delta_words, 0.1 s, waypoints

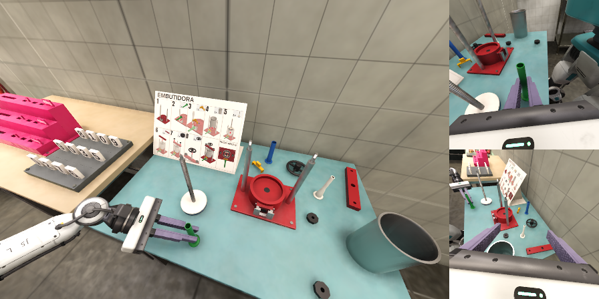R 494 234 187, -57 57 59, 72 0 69, 128. L -94 488 153, 86 50 -4, -4 0 -100, 16. Base. Camera 561, 0 68 73, 100 0 0

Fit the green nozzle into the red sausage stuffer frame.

R left 1 away 1 ccw 1 L right 8 up 26 away 1 tipaway 5 cw 2 tipleft 1 close 5 B500500500
